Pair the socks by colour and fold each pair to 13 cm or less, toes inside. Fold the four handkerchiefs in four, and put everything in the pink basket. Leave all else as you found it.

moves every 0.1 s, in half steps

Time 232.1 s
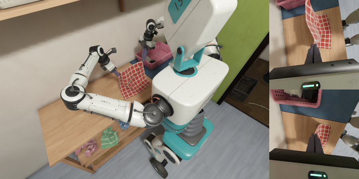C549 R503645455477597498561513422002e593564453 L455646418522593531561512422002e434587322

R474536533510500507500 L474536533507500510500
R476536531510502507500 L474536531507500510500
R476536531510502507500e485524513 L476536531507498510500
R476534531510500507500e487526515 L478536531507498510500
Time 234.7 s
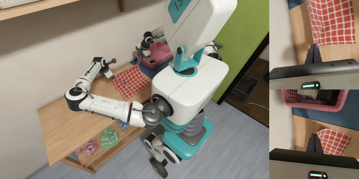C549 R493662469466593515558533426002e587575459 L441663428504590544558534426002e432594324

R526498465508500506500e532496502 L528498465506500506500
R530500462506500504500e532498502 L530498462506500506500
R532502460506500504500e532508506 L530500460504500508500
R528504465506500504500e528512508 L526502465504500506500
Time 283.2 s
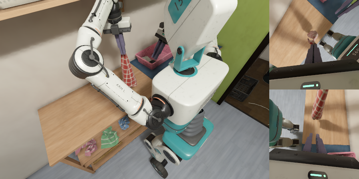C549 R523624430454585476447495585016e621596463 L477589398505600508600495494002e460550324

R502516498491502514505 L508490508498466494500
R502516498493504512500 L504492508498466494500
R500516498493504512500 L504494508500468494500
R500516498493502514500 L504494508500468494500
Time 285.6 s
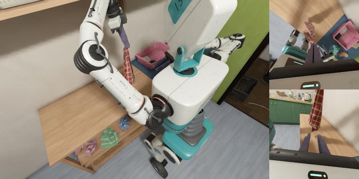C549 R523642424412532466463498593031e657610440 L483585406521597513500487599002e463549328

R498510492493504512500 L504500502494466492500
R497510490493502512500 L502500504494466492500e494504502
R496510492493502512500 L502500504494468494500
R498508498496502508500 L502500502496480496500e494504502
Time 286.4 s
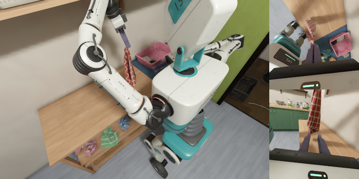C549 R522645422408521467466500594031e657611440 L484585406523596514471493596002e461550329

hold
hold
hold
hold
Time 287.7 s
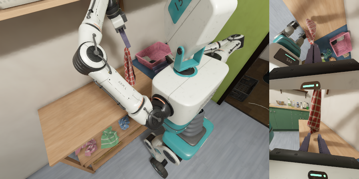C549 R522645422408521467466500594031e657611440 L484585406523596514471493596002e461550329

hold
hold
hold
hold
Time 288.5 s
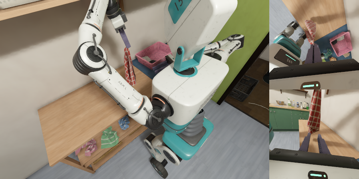C549 R522645422408521467466500594031e657611440 L484585406523596513476492597002e461550329

L502502496504532508500
L502502496504534508500
L502500494504534508500
L502500494506534508500
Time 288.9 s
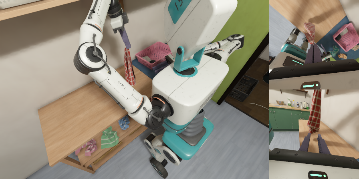C549 R522645422408521467466500594031e657611440 L484585405519597511501488599002e461551330

L502502496506534508500
L500502496504532508500e502498502
L502502496504532508500
L502500496504534508500
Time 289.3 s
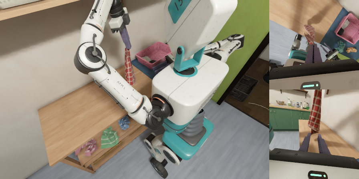C549 R522645422408521467466500594031e657611440 L485585404516598510527486595002e460551331

L500500496504534508500
L500500496504532506500
L500500496504532508500
L502500496506534508500
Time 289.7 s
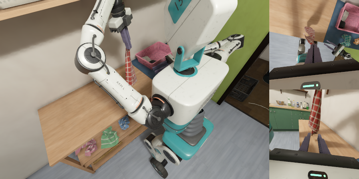C549 R522645422408521467466500594031e657611440 L485585403513599509551485585002e460552332

L502502496506534508500e500500496
L500500496504532506500
L500500498502532506500
L500500498500532504500
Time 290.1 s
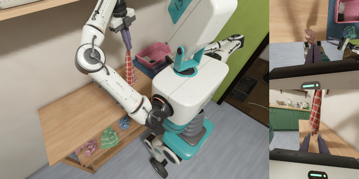C549 R522645422408521467466500594031e657611440 L485585403510599510572486568002e459553332

L500500498500534504500
L500500498500534504500
L500500496500532504500
L498500498500532504500
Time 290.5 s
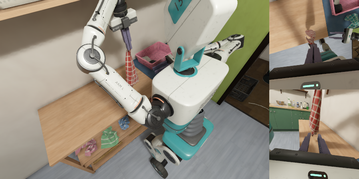C549 R522645422408521467466500594031e657611440 L485585402509599507587489548002e459554334

L500500498500532504500e502500504
L500500498500532504500
L500500498502532504500
L500500498502532504500
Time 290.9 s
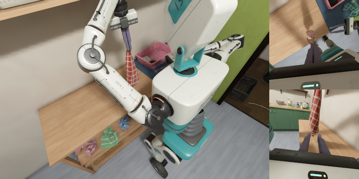C549 R522645422408521467466500594031e657611440 L485585402507600506597491525002e459555336

L500500496500532504500
L500500498500532504500e506496502
L498500500500532504500e510490497
L500498498500532504500
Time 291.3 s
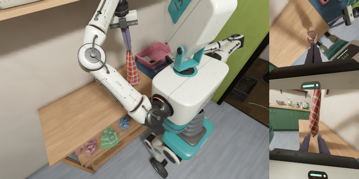C549 R522645422408521467466500594031e657611440 L485585401506600504600494500002e459554336

L500500498500534504500e504498504
L500500500500534504500e506494500
L500500500498534504500e512490503
L500500500496536504500
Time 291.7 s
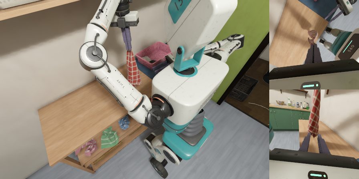C549 R522645422408521467466500594031e657611440 L485585401504600502597497474002e461553337

L500500500496536504500e513494511
L500500500496536504500e520488505
L500498500496536506500e524484503
L500498500494536506500e522484503
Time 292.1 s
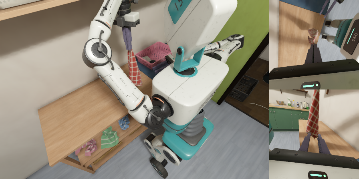C549 R522645422408521467466500594031e657611440 L485585401500600498586499448002e465551338

L500500500494536504500e522484501
L500500500496538504500e520488501
L500498500496538504500e520488501
L500500500496536506500e520488501
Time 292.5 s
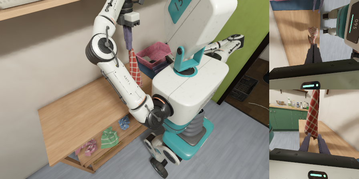C549 R522645422408521467466500594031e657611440 L485585401496600494568498426002e469548339

L500500500496536506500e518490501
L500500500496536504500e516492503
L500500500496536504500e514492503
L500500500496534506500e512492503
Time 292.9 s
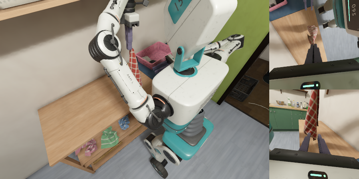C549 R522645422408521467466500594031e657611440 L485585401490599492545497411002e473547339

L500500500496522504500
hold
hold
hold
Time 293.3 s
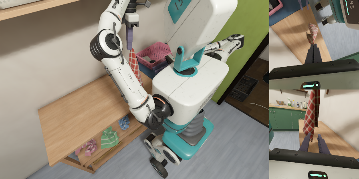C549 R522645422408521467466500594031e657611440 L485585401488599492536496407002e473546340

hold
hold
hold
hold
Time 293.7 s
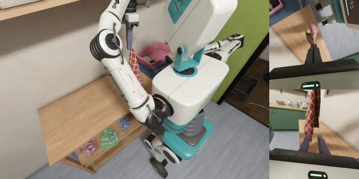C549 R522645422408521467466500594031e657611440 L485585401488599492536496407002e473546340

hold
hold
hold
hold
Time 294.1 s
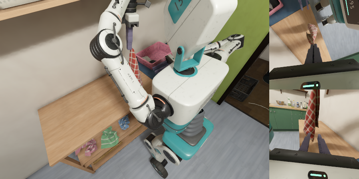C549 R522645422408521467466500594031e657611440 L485585401488599492536496407002e473546340

hold
hold
hold
hold
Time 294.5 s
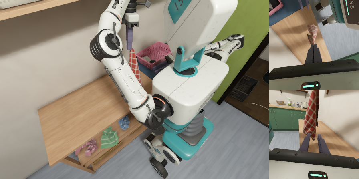C549 R522645422408521467466500594031e657611440 L485585401488599492536496407002e473546340

hold
hold
hold
hold
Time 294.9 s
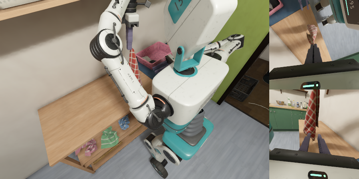C549 R522645422408521467466500594031e657611440 L485585401488599492536496407002e473546340

hold
hold
hold
hold
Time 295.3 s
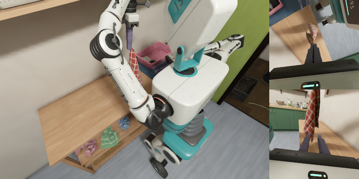C549 R522645422408521467466500594031e657611440 L485585401488599492536496407002e473546340

hold
hold
hold
hold
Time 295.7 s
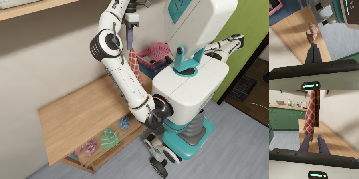C549 R522645422408521467466500594031e657611440 L485585401488599492536496407002e473546340

hold
hold
hold
hold
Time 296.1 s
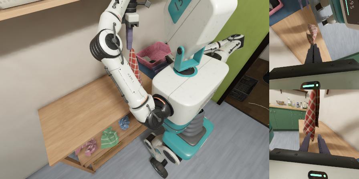C549 R522645422408521467466500594031e657611440 L485585401488599492536496407002e473546340

hold
hold
hold
hold
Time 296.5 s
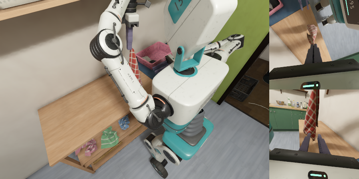C549 R522645422408521467466500594031e657611440 L485585401488599492536496407002e473546340

hold
R471500510500490500497
R443498523500478500500
R432498526500472500500 L498500502
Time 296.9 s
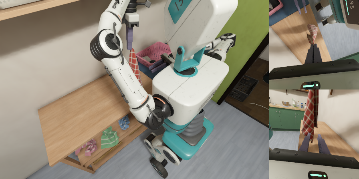C549 R514645425413521456455500589031e649612448 L485585401488599492536497407002e473546340

R439498519500474500500
R443498509502474500500
R448498503502476500495e413498545
R450500495500482500500
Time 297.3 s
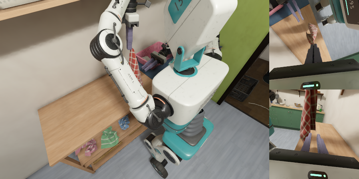C549 R502644427423521440439500579023e629613461 L485585401488599492536497407002e473546340

R453502489500488500500
R455504486500490500500
R457504484500490500500
R459504480500490500500
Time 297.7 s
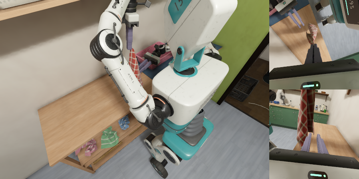C549 R492645424429521433432500573023e615614466 L485585401488599492536497407002e474546340

R461504478500492500497
R463506476
R465508474
R469508474500500500500e466498504
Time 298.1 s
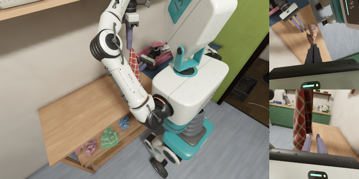C549 R484647418431521431430500571020e605616467 L485585401488599492536497407002e474546340

R471508472 Le502498498
R474508471
R478508471
R487506481
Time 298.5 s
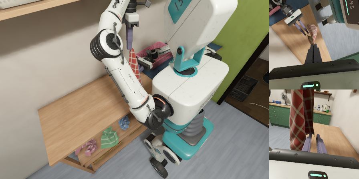C549 R479648412431521431429500571020e598616468 L485585401488599492536496407002e474546339

hold
R500500500
hold
hold
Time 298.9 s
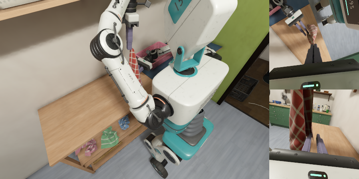C549 R478648412431521431430500571020e598616468 L485585401488599492536496407002e474546339

hold
hold
hold
hold
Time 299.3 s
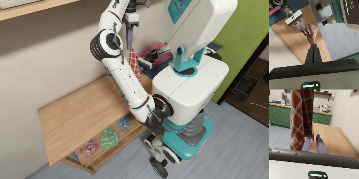C549 R479648412431521431430500571020e598616468 L485585401488599492536496407002e474546339

hold
hold
hold
hold
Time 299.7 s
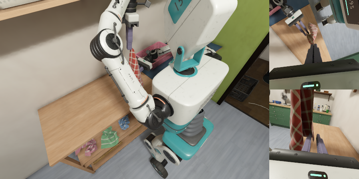C549 R479648412431521431430500571020e598616468 L485585401488599492536496407002e474546339

hold
hold
hold
hold
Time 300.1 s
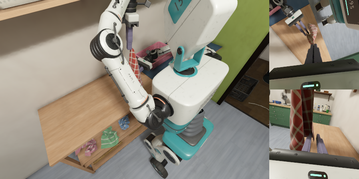C549 R479648412431521431430500571020e598616468 L485585401488599492536496407002e474546339

hold
hold
hold
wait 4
R500500498500500500481
